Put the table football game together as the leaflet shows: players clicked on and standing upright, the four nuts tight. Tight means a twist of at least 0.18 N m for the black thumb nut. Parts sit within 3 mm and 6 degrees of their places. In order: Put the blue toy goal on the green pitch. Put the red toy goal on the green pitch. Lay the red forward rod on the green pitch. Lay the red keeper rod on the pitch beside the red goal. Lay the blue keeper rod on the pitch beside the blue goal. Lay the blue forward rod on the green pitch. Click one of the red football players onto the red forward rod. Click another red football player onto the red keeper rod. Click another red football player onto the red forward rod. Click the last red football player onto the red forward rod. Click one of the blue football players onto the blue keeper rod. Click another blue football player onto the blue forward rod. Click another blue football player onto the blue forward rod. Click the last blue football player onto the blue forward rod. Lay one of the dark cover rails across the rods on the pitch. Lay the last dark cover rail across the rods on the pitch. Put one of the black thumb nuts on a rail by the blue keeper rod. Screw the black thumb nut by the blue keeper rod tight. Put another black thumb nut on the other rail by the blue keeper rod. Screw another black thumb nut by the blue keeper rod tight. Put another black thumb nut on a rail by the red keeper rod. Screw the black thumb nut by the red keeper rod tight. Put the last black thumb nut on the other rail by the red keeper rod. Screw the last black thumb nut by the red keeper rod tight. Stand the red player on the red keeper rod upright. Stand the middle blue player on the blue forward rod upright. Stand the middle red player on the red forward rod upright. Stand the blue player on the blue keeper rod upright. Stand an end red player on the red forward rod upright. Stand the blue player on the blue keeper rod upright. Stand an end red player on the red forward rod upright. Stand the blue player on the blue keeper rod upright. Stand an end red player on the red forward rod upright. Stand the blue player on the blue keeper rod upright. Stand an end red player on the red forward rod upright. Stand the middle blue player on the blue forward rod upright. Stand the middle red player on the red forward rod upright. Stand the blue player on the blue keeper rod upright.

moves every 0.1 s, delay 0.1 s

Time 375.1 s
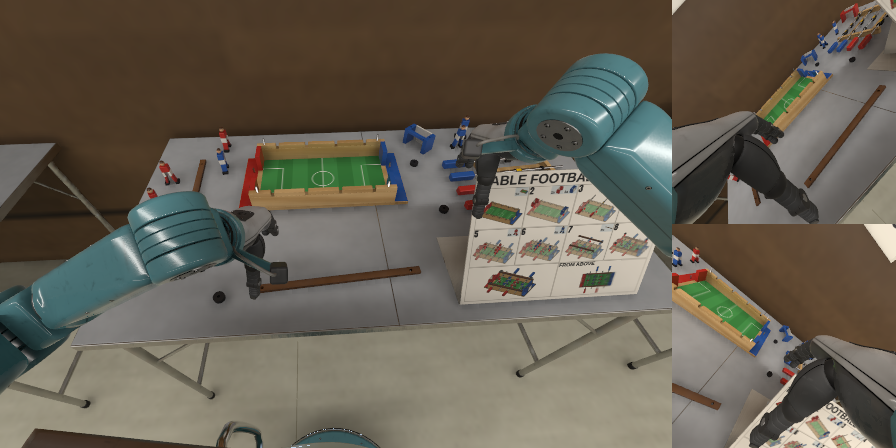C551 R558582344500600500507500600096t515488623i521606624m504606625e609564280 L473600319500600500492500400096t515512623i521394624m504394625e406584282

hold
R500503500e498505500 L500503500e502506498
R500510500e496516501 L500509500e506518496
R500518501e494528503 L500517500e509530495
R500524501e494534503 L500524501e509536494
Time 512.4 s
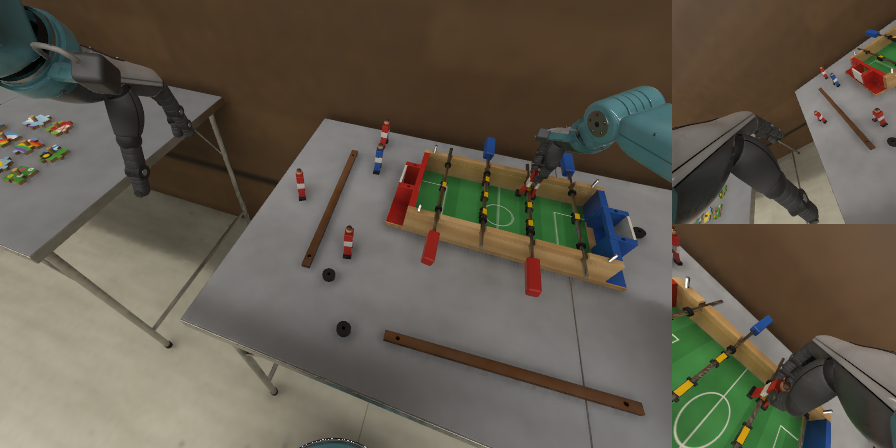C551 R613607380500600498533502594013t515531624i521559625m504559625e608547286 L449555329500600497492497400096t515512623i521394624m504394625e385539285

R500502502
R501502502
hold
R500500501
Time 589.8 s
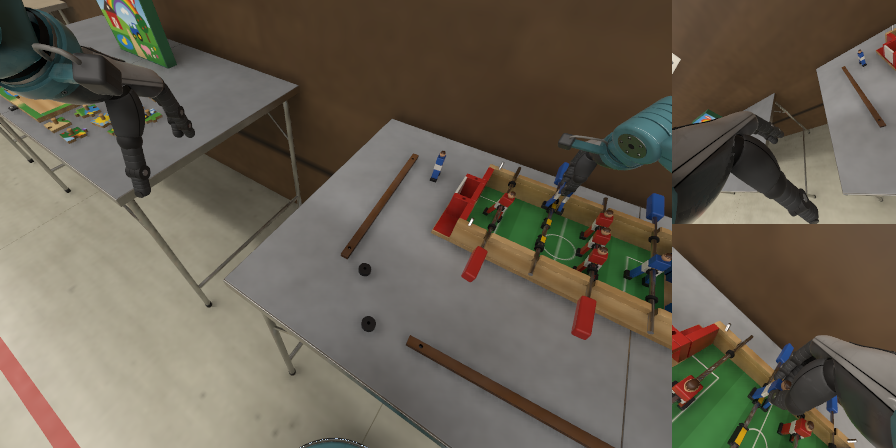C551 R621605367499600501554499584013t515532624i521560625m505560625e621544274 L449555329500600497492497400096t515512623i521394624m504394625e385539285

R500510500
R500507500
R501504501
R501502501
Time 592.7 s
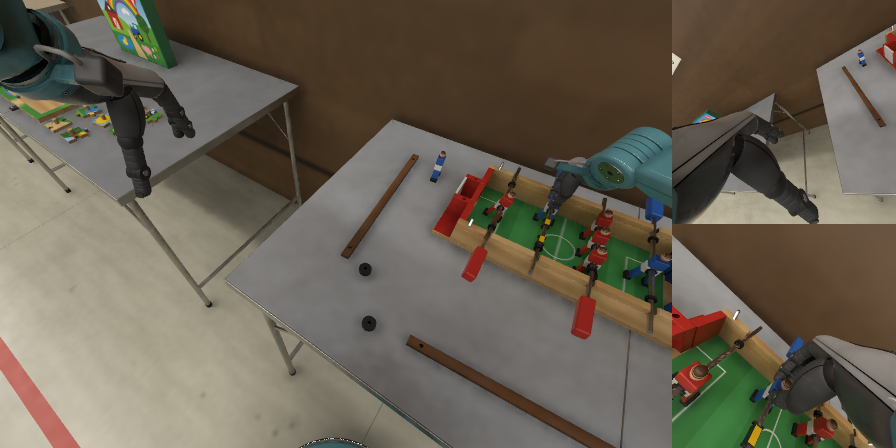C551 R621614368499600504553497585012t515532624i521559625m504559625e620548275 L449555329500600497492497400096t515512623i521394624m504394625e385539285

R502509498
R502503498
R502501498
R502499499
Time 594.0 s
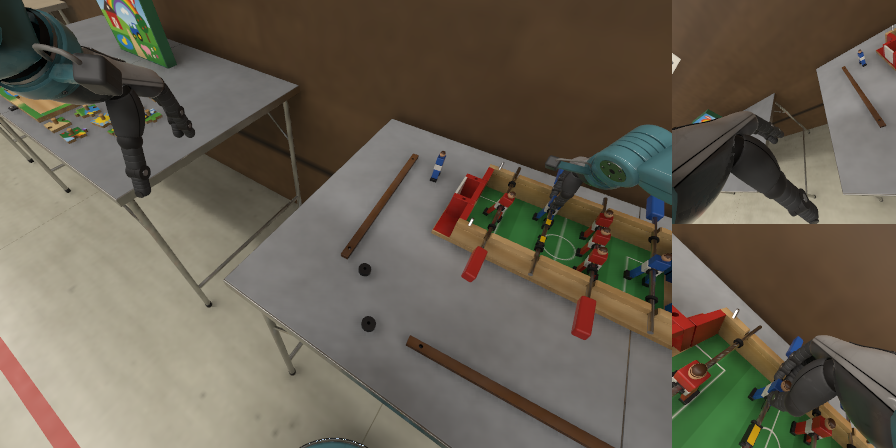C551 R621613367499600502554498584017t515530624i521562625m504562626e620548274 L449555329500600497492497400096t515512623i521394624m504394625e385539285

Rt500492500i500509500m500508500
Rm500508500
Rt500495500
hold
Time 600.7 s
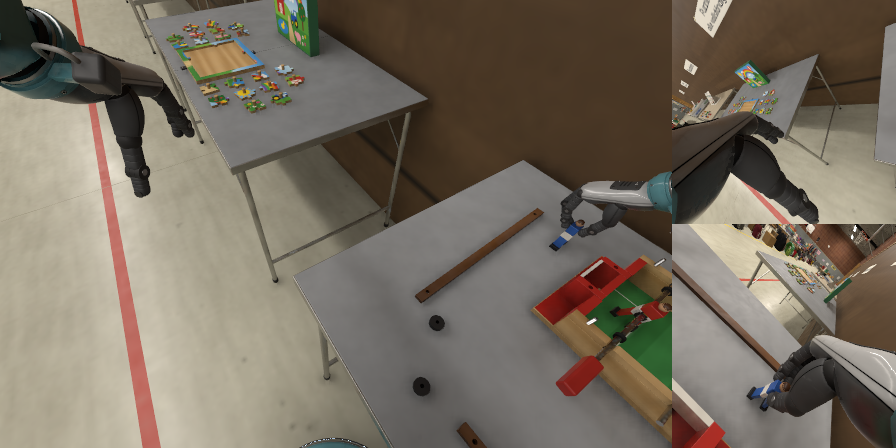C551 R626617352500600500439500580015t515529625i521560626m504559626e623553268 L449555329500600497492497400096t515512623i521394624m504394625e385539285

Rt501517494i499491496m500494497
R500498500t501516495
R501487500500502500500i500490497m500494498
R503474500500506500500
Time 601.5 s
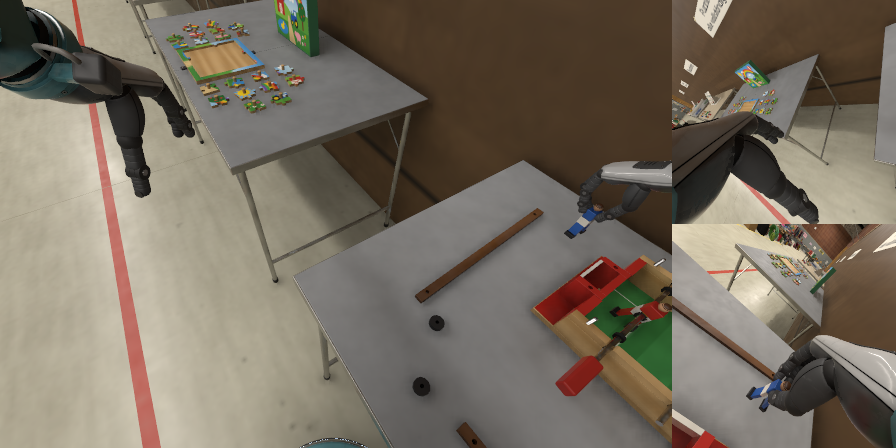C551 R629598351500600500464500593013t516531624i521559625m504559626e631543260 L449555329500600497492497400096t515512623i521394624m504394625e385539285

R509461499500526500500e508483485
R508467499500522501500e505487490
R506475499500517501500
R504483499500512500500
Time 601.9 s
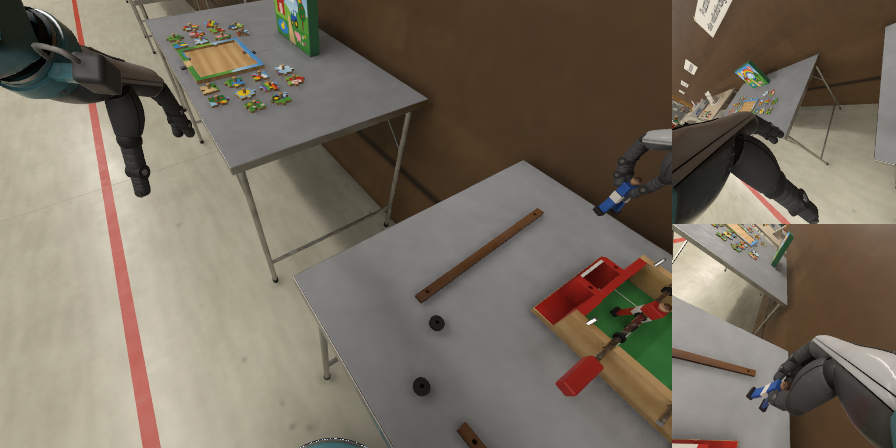C551 R633584351500600500496500600013t516531624i521559625m504559626e633536255 L449555329500600497492497400096t515512623i521394624m504394625e385539285

R502491500500507500500
hold
hold
hold
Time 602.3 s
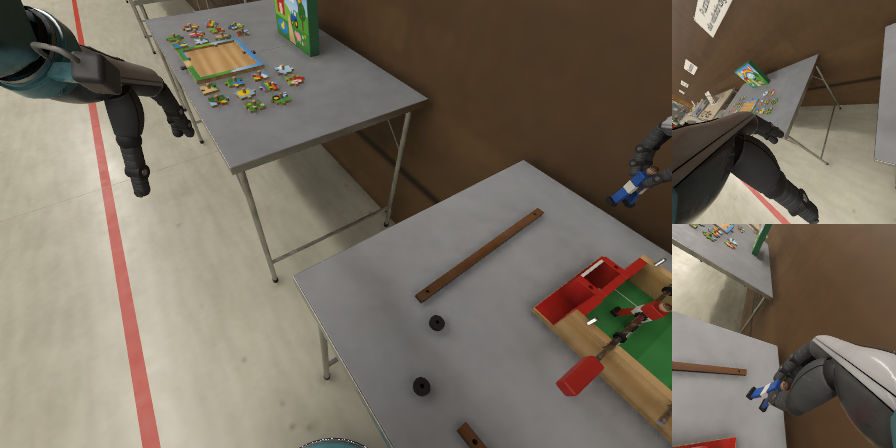C551 R633581351500600500502500600013t516531624i521559625m504559626e633535255 L449555329500600497492497400096t515512623i521394624m504394625e385539285

R500500500
hold
B493499500
B482498500
B469497500
B458496500
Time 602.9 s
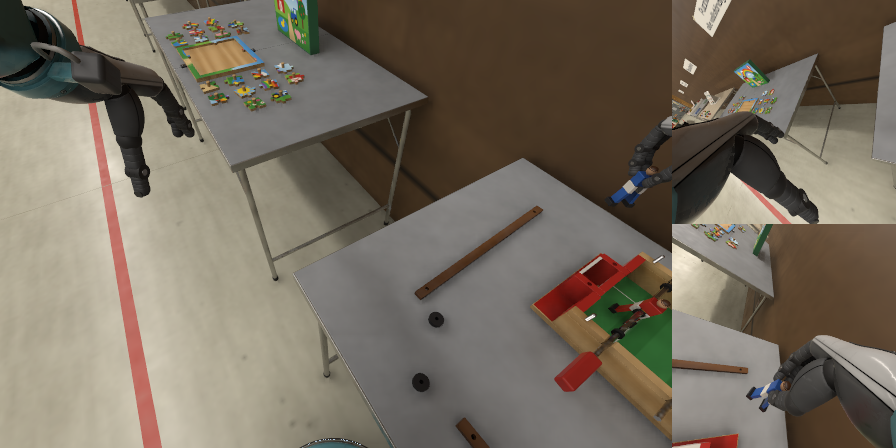C551 R633581351500600500502500600013t516531624i521559625m504559626e633535254 L449555329500600497492497400096t515512623i521394624m504394625e385539284

B449495500
B443494500
B439494500
B439494500
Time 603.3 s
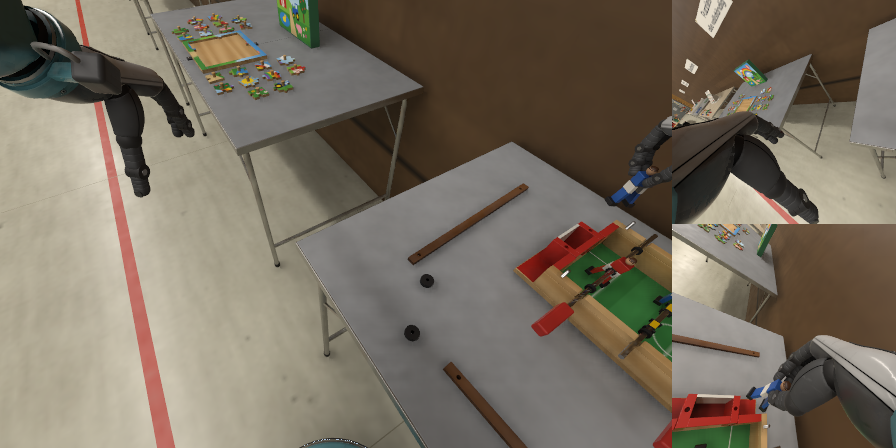C551 R633581351500600500502500600013t516531624i521559625m504559626e633535251 L449555329500600497492497400096t515512623i521394624m504394625e385539281

B441494499
B446494499
B453495500
B463496501
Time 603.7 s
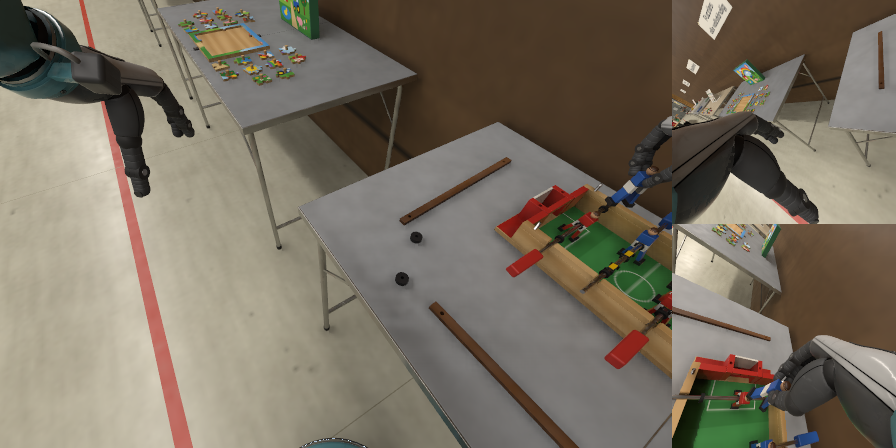C551 R633581351500600500502500600013t516531624i521559625m504559626e633535253 L449555329500600497492497400096t515512623i521394624m504394625e385539283

B474497500
B487498500
hold
hold
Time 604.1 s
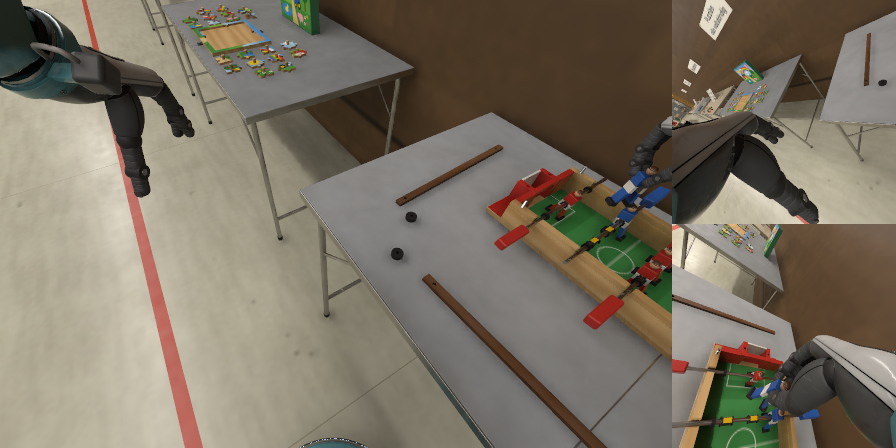C551 R633581351500600500502500600013t516531624i521559625m504559626e633535255 L449555329500600498492498400096t515512623i521394624m504394625e385539285

hold
hold
hold
hold
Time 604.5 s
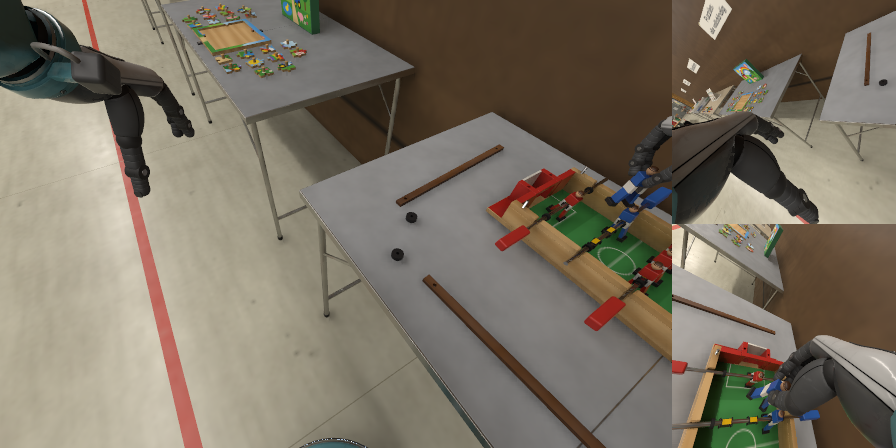C551 R633581351500600500502500600013t516531624i521559625m504559626e633535255 L449555329500600497492497400096t515512623i521394624m504394625e385539285

hold
R502503500500506500500
R505507499500513500500
R507512499500520500500
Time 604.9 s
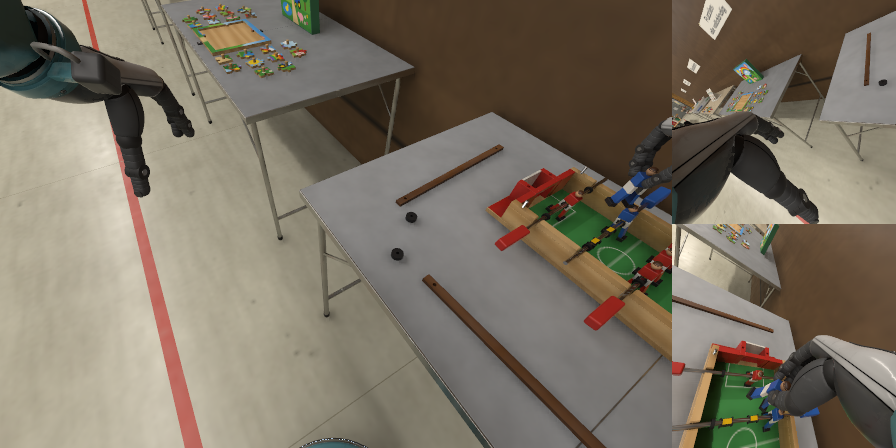C551 R634583351500600500511500599013t516531624i521559625m504559626e633536254 L449555329500600497492497400096t515512623i521394624m504394625e385539285

R509515499500526500500
R510517500500530500500
R510518500500531500500
R510518499500531499500
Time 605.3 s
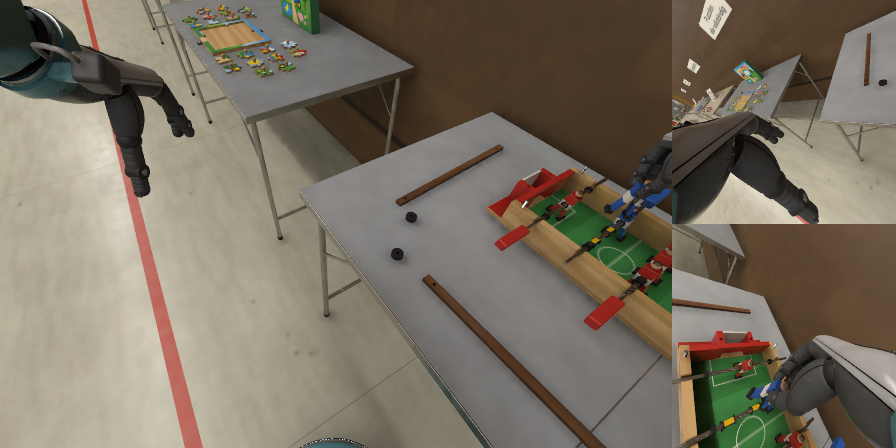C551 R639591350499600500554501584013t516531624i521559625m504559626e633538256 L449555329500600497492497400096t515512623i521394624m504394625e385539285

R511517499500530499500
R510515500500527500500
R507513500500522500500t500515495i499490496m501493497
R505509500500517499500e494501511
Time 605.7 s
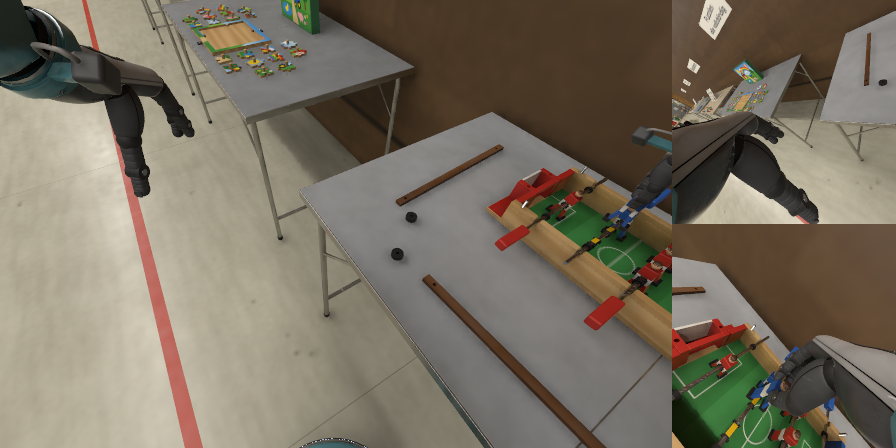C551 R642596350500600500579500561013t515531624i521559625m504559626e630540262 L449555329500600497492497400096t515512623i521394624m504394625e385539285

R504507499500512499500e496499508
R502503500500506500500
R501501500500502500500
hold
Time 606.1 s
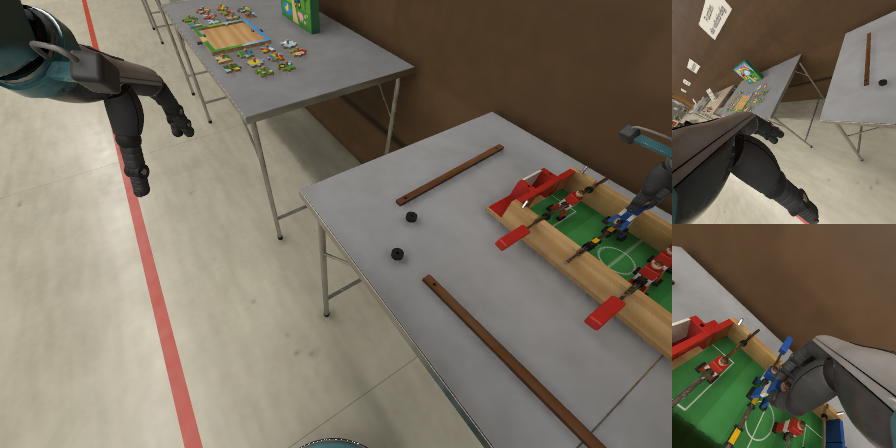C551 R643598350500600500585500552013t515531624i521559625m504559626e629540264 L449555329500600497492497400096t515512623i521394624m504394625e385539285

hold
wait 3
R500501500
hold
hold
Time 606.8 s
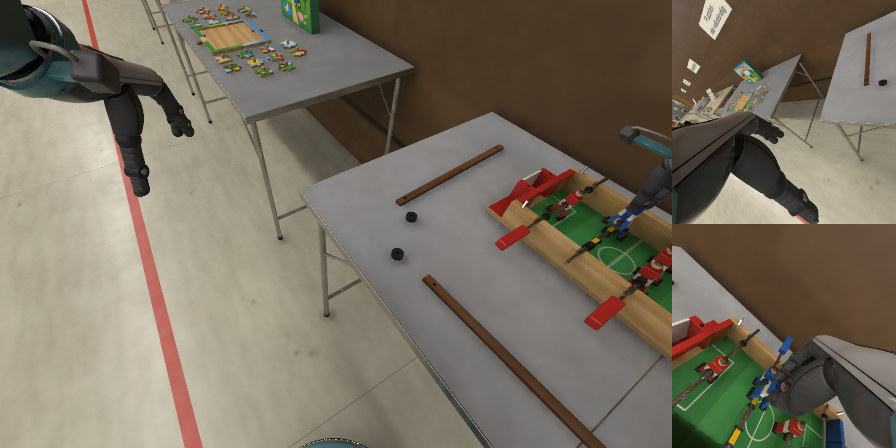C551 R643598350500600500585500552013t515531624i521559625m504559626e629540264 L449555329500600497492497400096t515512623i521394624m504394625e385539285

hold
R499502501499499499500
R499505502498499498500
R499512501
R500516500
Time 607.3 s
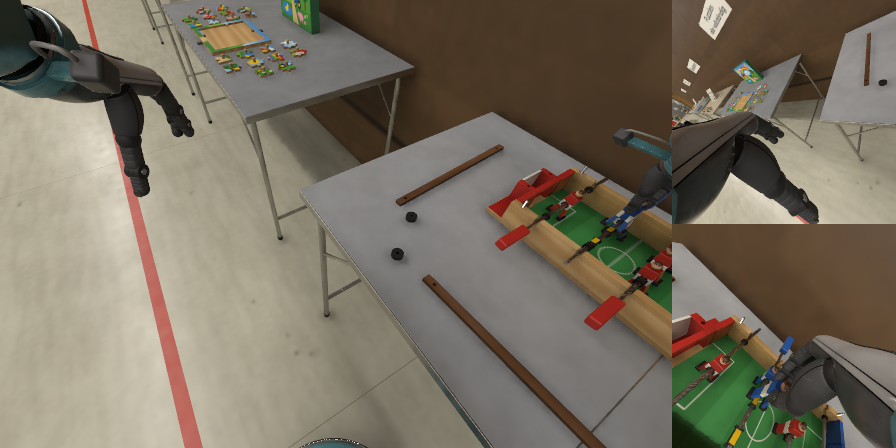C551 R643602350502600498585499553013t515531624i521559625m504559626e628541265 L449555329500600497492497400096t515512623i521394624m504394625e385538285

R501516500
R500513500
R499509500
R500506500
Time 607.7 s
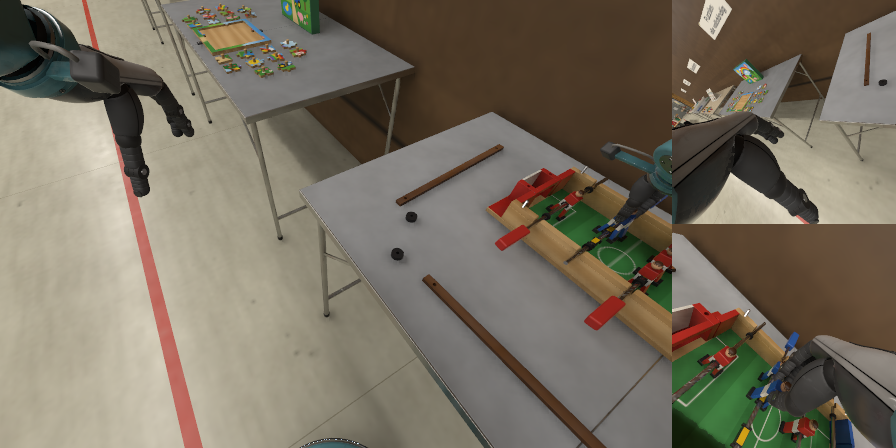C551 R643606350502600498585499553013t515531624i521559625m504559626e627543266 L449555329500600497492497400096t515512623i521394624m504394625e385539285

R501505501
R501503501
R501501501
R501501501
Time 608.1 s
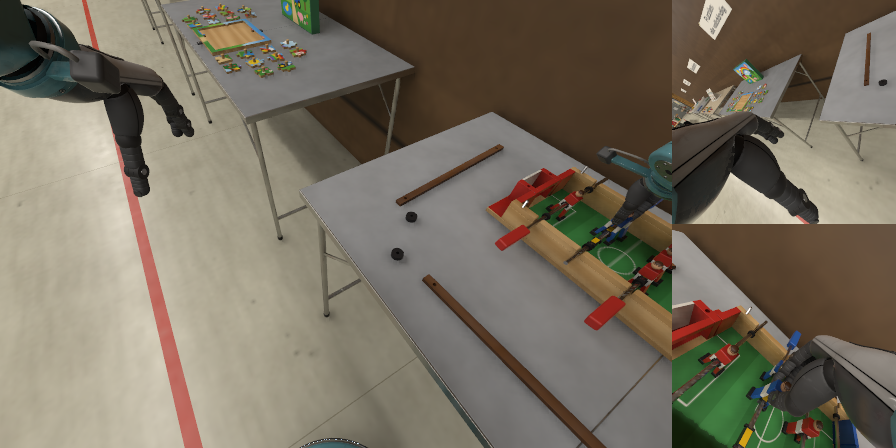C551 R644608351502600498585499553013t515531624i521559625m504559626e627544266 L449555329500600497492497400096t515512623i521394624m504394625e385539285

hold
hold
hold
R499500499
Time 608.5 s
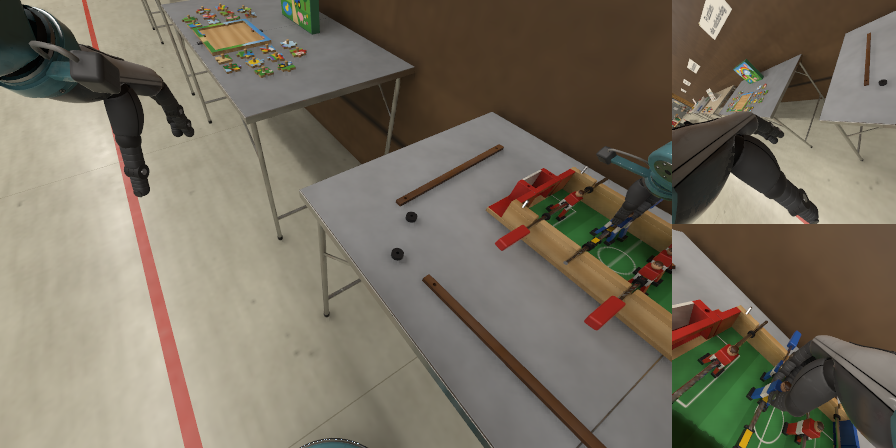C551 R644608351502600498585499553013t515531624i521559625m504559626e627544267 L449555329500600497492497400096t515512623i521394624m504394625e385539285

R499502499
R499504499
R500506500
R500506500t502516495
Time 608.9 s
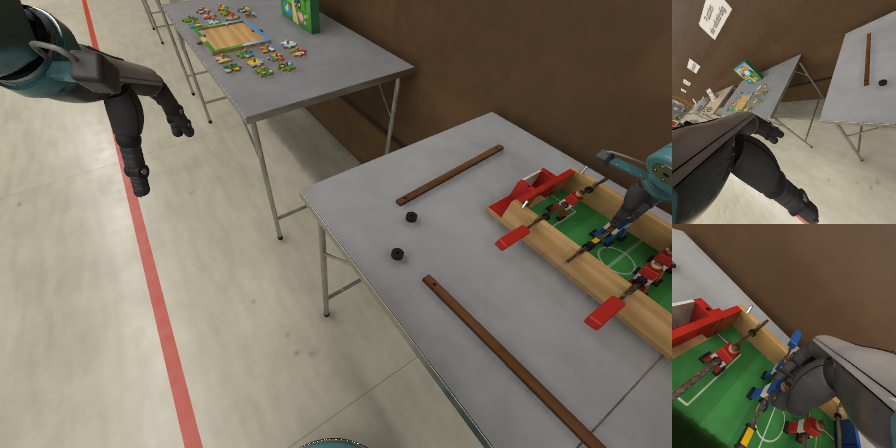C551 R643609351502600498585499553013t515531624i521559625m504559626e627544266 L449555329500600497492497400096t515512623i521394624m504394625e385539285

R499506500
R499506500
hold
hold
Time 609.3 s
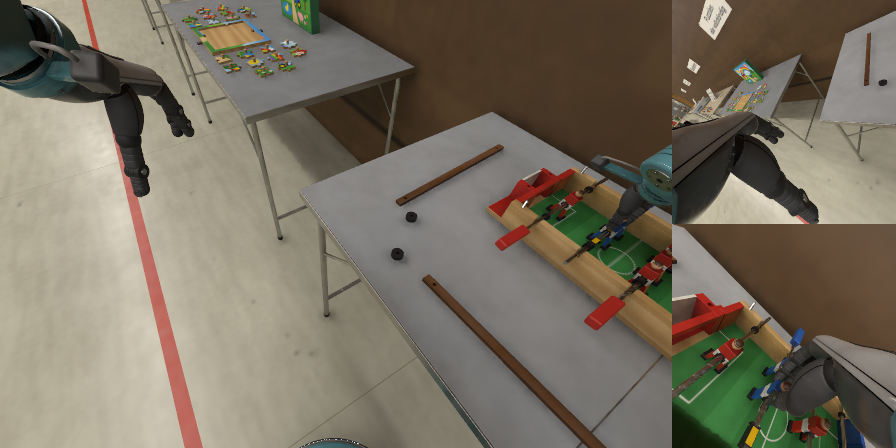C551 R643612350502600498585499553013t515531624i521559625m504559626e626545267 L449555329500600497492497400096t515512623i521394624m504394625e385539285

hold
R500501500500499499500t503523492i499487495m500491496
R500503500t503525492i499486495
R500507499t503525491i499485494
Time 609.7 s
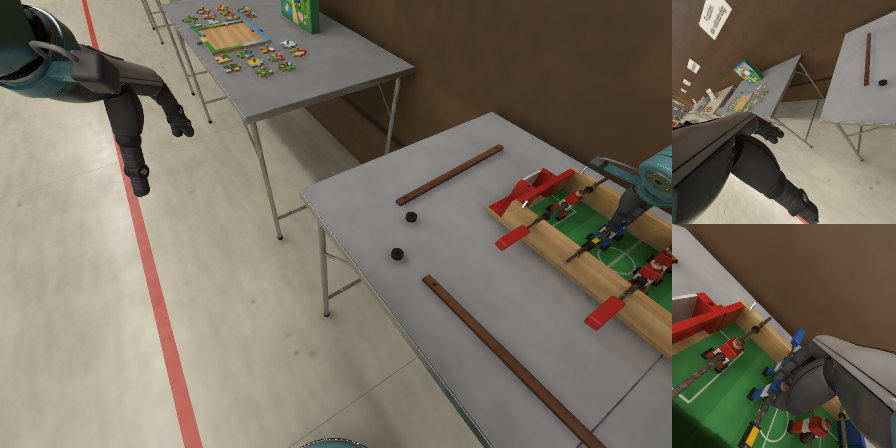C551 R643612351503600498584498554012t515532624i521559625m504559626e626546267 L449555329500600497492497400096t515512623i521394624m504394625e385539285

R500509500
R500513499
R500516499
R500516498
